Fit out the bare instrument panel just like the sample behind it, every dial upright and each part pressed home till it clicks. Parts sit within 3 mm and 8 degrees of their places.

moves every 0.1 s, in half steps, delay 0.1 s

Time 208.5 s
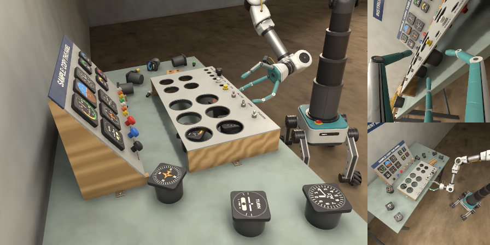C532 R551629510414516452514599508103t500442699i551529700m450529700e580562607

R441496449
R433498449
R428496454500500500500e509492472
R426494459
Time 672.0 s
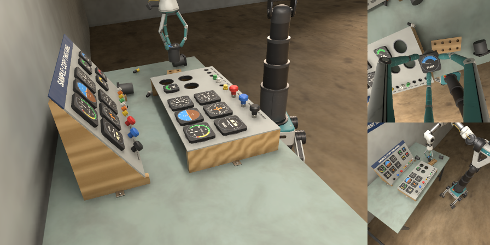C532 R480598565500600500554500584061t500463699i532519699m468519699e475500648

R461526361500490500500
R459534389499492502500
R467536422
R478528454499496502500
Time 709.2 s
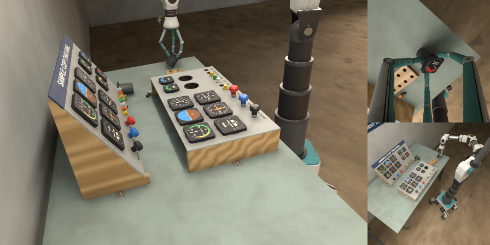C532 R473630636502600501592498540048t500478696i533512698m467512698e547536672

R450506473
R453510474t500501499i481495496m519495496
R467510480t500499500i493499499m506499499
Rt500499500i500501500m499501500
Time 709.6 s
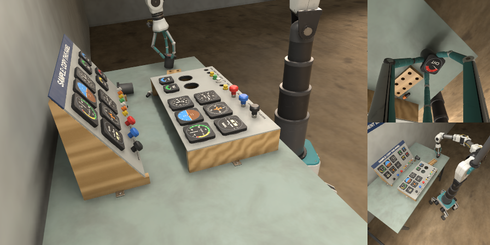C532 R465631633512599505591487539048t500478696i534510698m467511698e538536659

Rt500498500i500502500m499501500
Rt500498500i500502500m498501500
Rt500497500i501502500m498501500
Rt500492501i504505500m496504500
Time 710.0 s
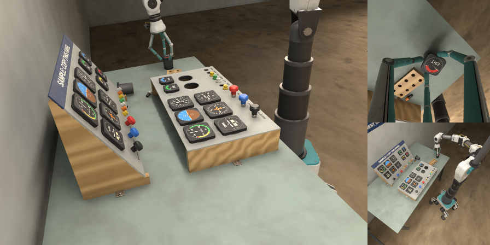C532 R464632632511599505591488539053t500476696i536512698m465513698e537537658

Rt500482503i508510501m492509501
Rt500481503i507510501m493510501
Rt500487502i503506501m497506501
Ri499502500
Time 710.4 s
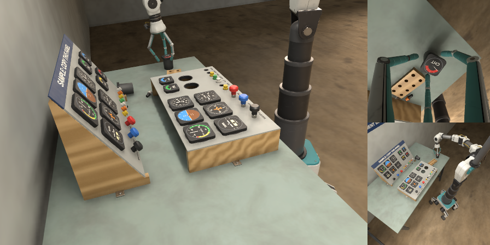C532 R464632632511599505591488539081t500456699i543523699m458522699e537537658

Rt500498500m501501500
Rt500499500i499500500
hold
R501494498
hold
R501490498
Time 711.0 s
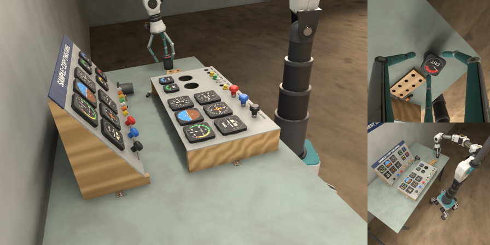C532 R464632632511599505591488539083t500452699i542524699m458524700e537537658

R501472498
R499450496
R499436496
R501432498t500498500i501501500m499501500
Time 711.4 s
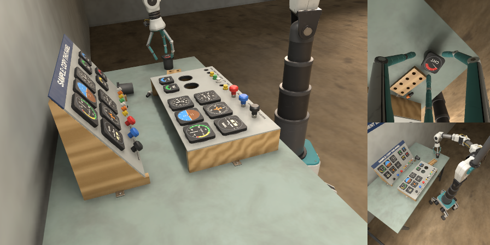C532 R463626632511599505591488539083t500452699i542524699m458524700e537534659

R501432498
R502434499
R503452497
R503472497
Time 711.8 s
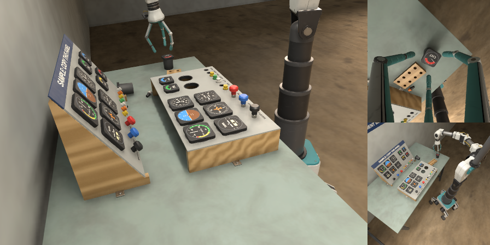C532 R463616632511599505591488539085t500451699i543524699m458525700e537529661

hold
hold
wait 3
R501496502
hold
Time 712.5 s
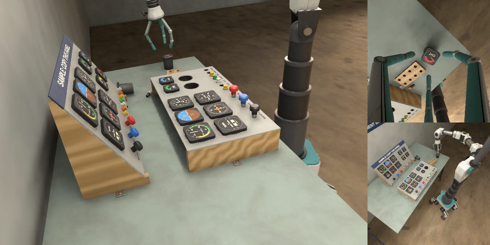C532 R463615632511599505591488539085t500451699i543524699m458525700e537529662

hold
hold
hold
B500502503
B498507514
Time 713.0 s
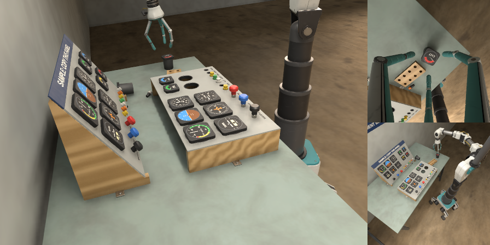C532 R463615632511599505591488539085t500451699i543524699m458525700e537529661

R503498497 B496516532
B494524549
B492530559
B491532562
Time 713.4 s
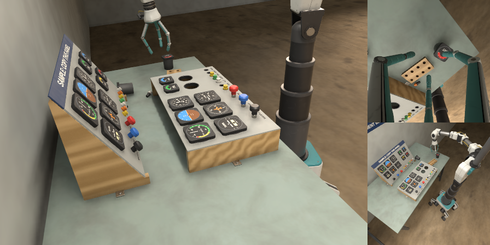C532 R458615609511599505586488549085t500451699i543524699m458525700e527529640

B492529558
B494522548
B496513532
B499505514
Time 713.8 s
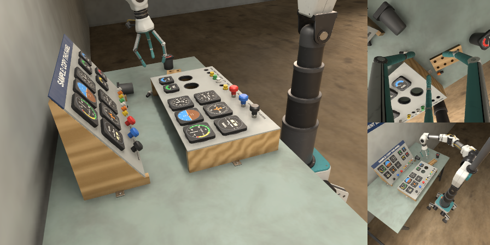C532 R456614568509599509577487562086t500451699i543524699m458525700e519529616

hold
hold
hold
hold
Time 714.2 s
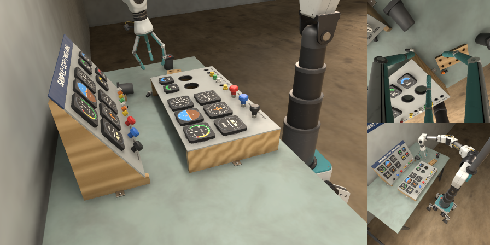C532 R455615568510599508577488563086t500451699i543524699m458525700e519529617

hold
hold
hold
hold
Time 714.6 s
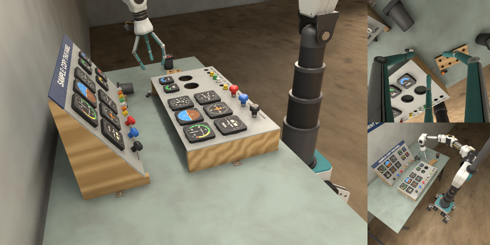C532 R455615567510599508577488563086t500451699i543524699m458525700e519529616

hold
R504498505
R509502531498494501500
R516506562497486503500
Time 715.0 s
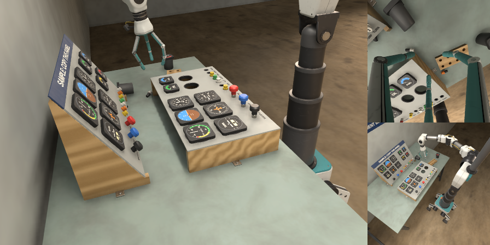C532 R455615568509599508577488563086t500451699i543524699m458525700e519529617

R524512595495478504500
R528514615495474504500
R527514613494476502500
R523512600494478502500
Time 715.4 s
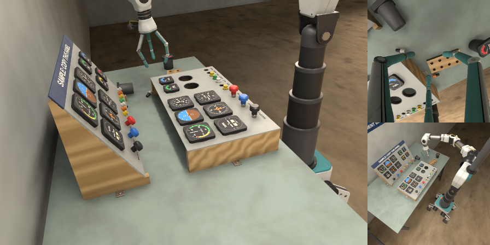C532 R458617583507600506569491572086t500451699i543524699m458525700e525529633

R523510591496480501500
R523510591497480503500
R523510593497480503500
R523510593495480504500
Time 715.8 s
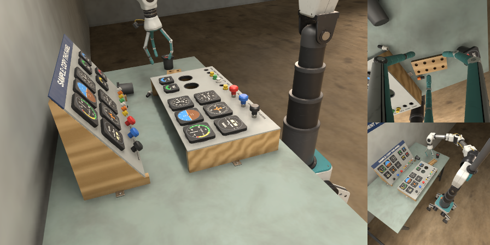C532 R461620598505600504560493580086t500451699i543524699m458525700e532529644

R522510589495480504500
R522510589497480503500
R524512601497478503500
R527514613497474503500
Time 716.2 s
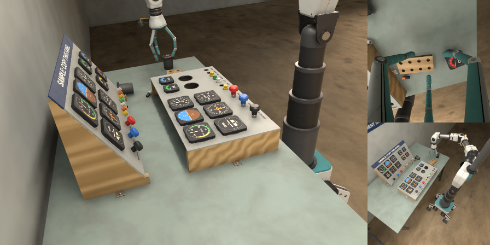C532 R464622613503600502551497586086t500451699i543524699m458525700e540529654

R526514611495476506500
R522510596497480505500
R517506564497486503500
R508502535
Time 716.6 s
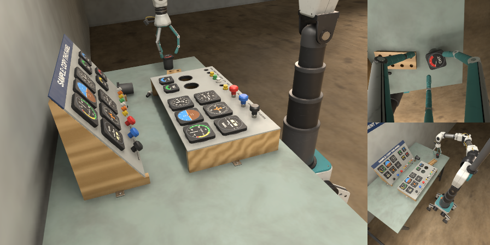C532 R467624631500600500540500592086t500451699i543525699m458525700e548528662

R506500513500496500500
R503498503
hold
R504496499
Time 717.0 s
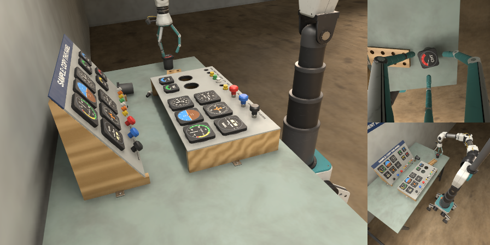C532 R468625634500600500537500593086t500451699i543525699m458525700e549528663

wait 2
R498516494500498500500
R493534492500496500500t500503500i497499500m502498500
R493536492t500508500i493496500m507496500
R494522495t500512500i490494500m510494500
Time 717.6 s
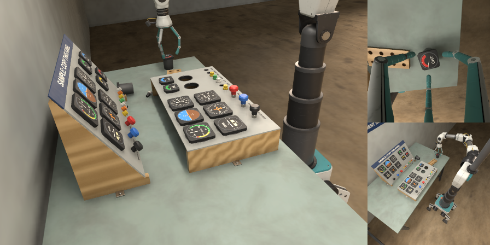C532 R467629633500600500536500593078t500454699i540523699m460523700e548530661

Rt500512500i490494500m510494500
R504500499t500512500i490494500m510494500
Rt500501500i499500500m501499500
Rt500509498i487492497m513491497
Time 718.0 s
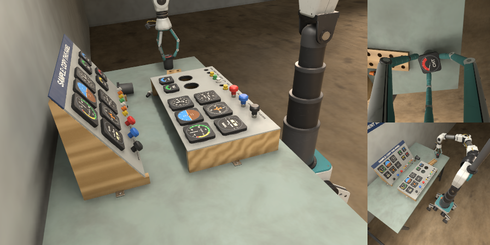C532 R467630633500600500535500594064t500462700i533520700m467520700e548530661

Rt500519495i475485493m525484493
R503492497t500526493i467480489m533479489
R510462493501506502500
R522426489501512502500
R545390476501528502500i469480490m531479489
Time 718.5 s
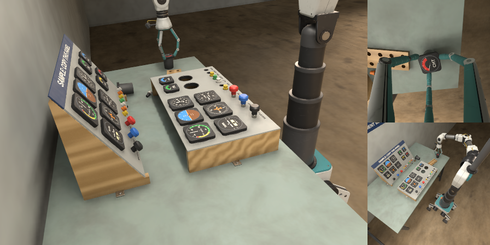C532 R468626632500600500538500593061t500464699i531519699m468520699e549528663

R568370461500542500500
R583370442500556500500
R589378426499566498500
R582402409499570498500e520470517
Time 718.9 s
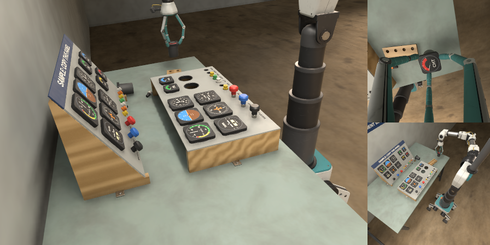C532 R479607625499600500561501579061t500464699i531519699m468520699e556521669

R572426398499572498500e501480502
R556456398499564498500
R542476400499558498500
R537490391499560498500
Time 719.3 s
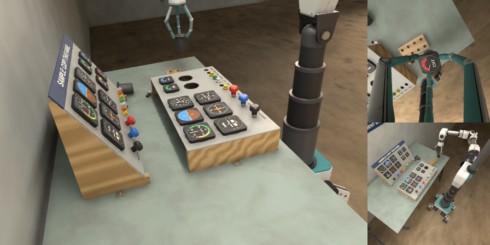C532 R489597609499600500586500551061t500464699i531519699m468520699e555519669

R537496377500568500500
R540496365500572500500
R541496363500574500500i470479490m530478490e439514447
R537496377499566498500
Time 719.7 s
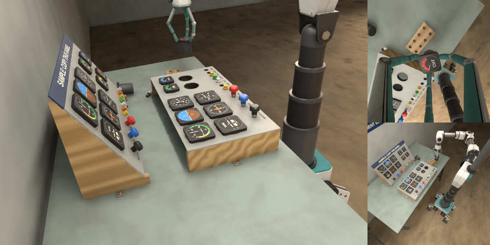C532 R495597589500600500599500516061t500464699i531519699m468520699e546522661

R532496390499558498500
R523500387500558500500
R515506373500562500500
R492516359498562501500
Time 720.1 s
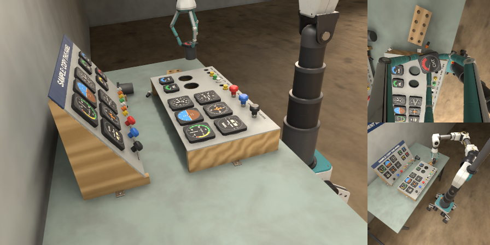C532 R499598570500600500598500482061t500463699i531519699m468519699e536524650

R470528357498556501500
R459538381500544500500
R463542411500530500500
R476532447501518502500
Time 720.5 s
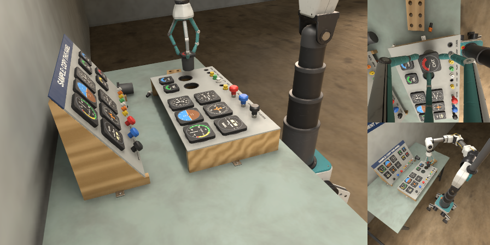C532 R493604550501600500590499456061t500463699i531519699m468519699e525529632

R488518472
R495506489
hold
hold
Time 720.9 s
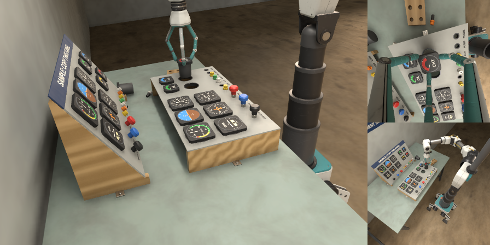C532 R491606546500600500588500453061t500463699i531519699m468519699e524531629

hold
hold
R501508498496498499500t500537489i456471481m544470481
R501518498493498498500t500543486i449467476m551466476
R501528498t500544485i449467475m552465474
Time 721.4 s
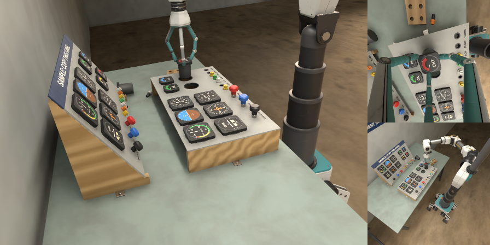C532 R491608546500600498588499453060t500463699i531519699m469519699e524532630

R501534498
R501542498
R501552498
R504558499e506520498
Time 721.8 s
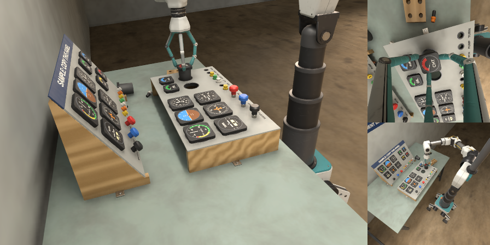C532 R491615546501600497589498454060t500464698i531519699m469519699e525535630

R504562499
R502554499
R503548497
R504542499i450465475m551464474
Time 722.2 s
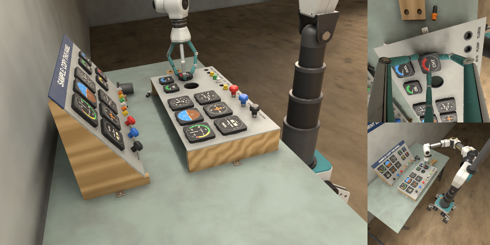C532 R491624546501600497588498453060t500464698i531519699m469519699e526538629

R502540499
R502542499i448469476m553468475
R500538500
R501526502
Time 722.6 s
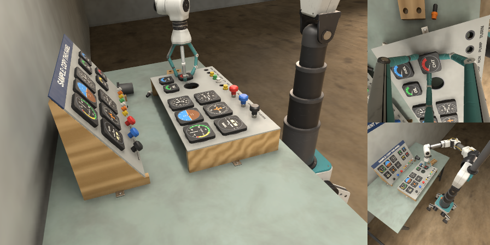C532 R491625546500600497588498453059t500464697i531519697m470520698e526539628

R502512501
R502498501
R502488499
R504486499
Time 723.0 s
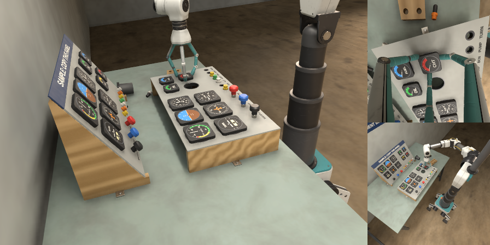C532 R491624546501600497588498453060t500464697i531520698m470521699e526539628

R504486499
hold
hold
R502492499t500533491i459475485m541474484
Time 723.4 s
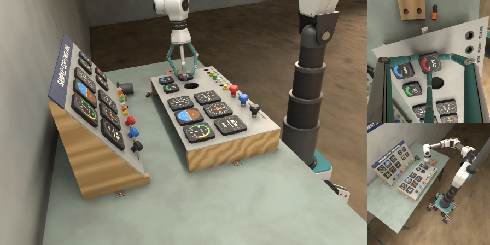C532 R491624546501600497588498453060t500465697i531520698m470521699e526538629

R502496501t500511498i486491497m515491497
Rt500499500i501500500m499500500
R502490501t500499500i501500500m499500500
R505470509t500498500i501500500m499500500
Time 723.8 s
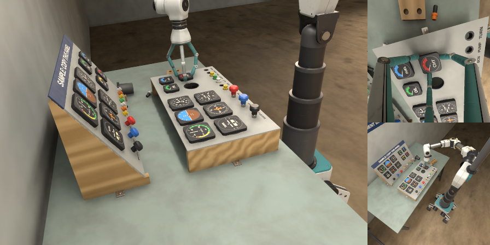C532 R491624546501600497588498453065t500463698i533521699m467522700e526538629

R508450521499500502500m501499500
R515446544495502506500i501500500m500500499
R521458565490504509500t500500502i500498501m500497500
R525476578487508514500t500503501i495496500m505494499
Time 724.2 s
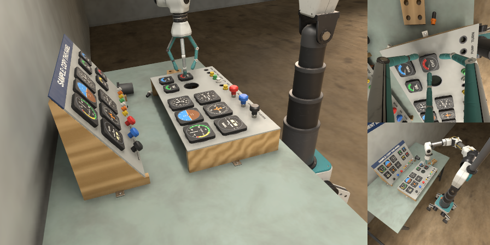C532 R492616552498600495588499453065t500461698i534521699m467521699e529535637

R527488584484510517500t500500501i499498500m501498500
R528494590481510520500t500500501i499499500m501499500
R530498595479512521500t500511498i487492497m513492497
R530506595477512521500t500502500i499499500m501499500
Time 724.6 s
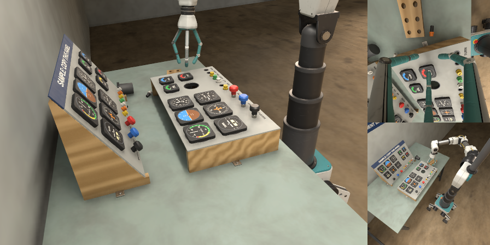C532 R495615566487598485585503448052t500466699i528516698m472516698e543532656

R530516589477512521500t500504500i498498501m502499501
R526550582476512524500t500502501i499499502m501500502
R523584572476512524500t500506501i497498501m503498501
R515598552478510519500i496498500m504498500
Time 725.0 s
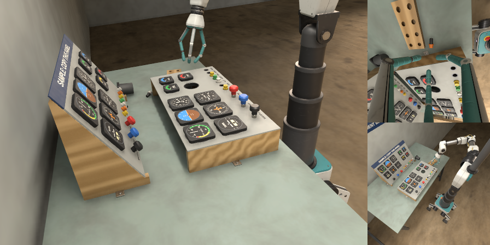C532 R498622579474593473581506441043t500472699i524513700m476514700e561528671

R507590531484506515500t500505500i496498500m504498500
R501564512490504509500t500508497i489494497m510494497
R501538502t500518494i478488492m522488492
Rt500502500i497499500m503499500e498498499
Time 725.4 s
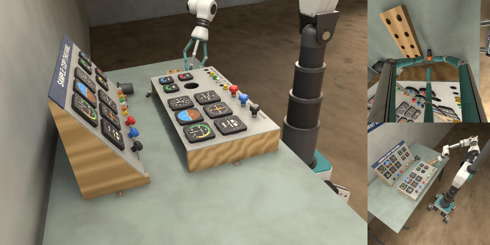C532 R498634583467589467578506438015t500484696i511506696m489506696e566530673

R503504497t500494503i509505504m491505504
hold
Rt500497501
hold
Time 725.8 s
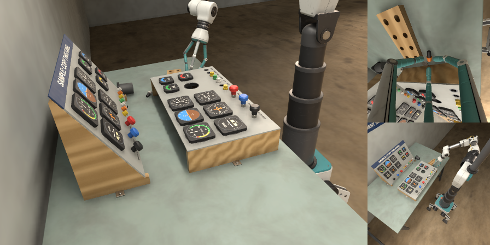C532 R498635583467588467578507438032t500478699i519511700m480511700e565529673

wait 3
R501500498
hold
hold
R503498497
hold
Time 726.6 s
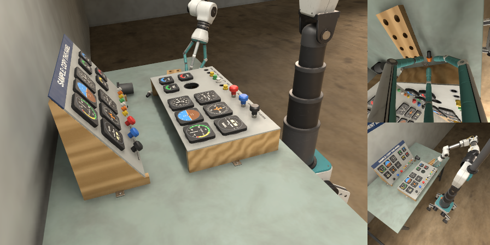C532 R498635583467589467578507438032t500478699i519511700m480511700e565530673

hold
R495516491
R489534484i499499500m501499500
R484548480t500505499i493496498m507496498
R484546480t500502500i497499500m503499500
R489532484t500504500i496498500m504498500
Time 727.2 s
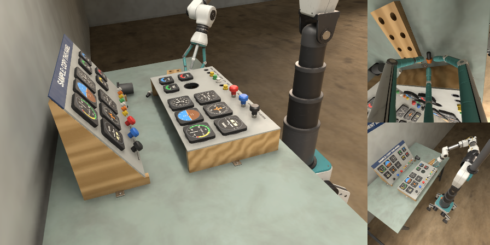C532 R496640581467589467578506438024t500481699i515509699m484509699e562534670

Rt500503501i497498501m503498501
Rt500504500i496497500m500499500
Rt500505500i499500500m500500499
Rt500505500i501501500
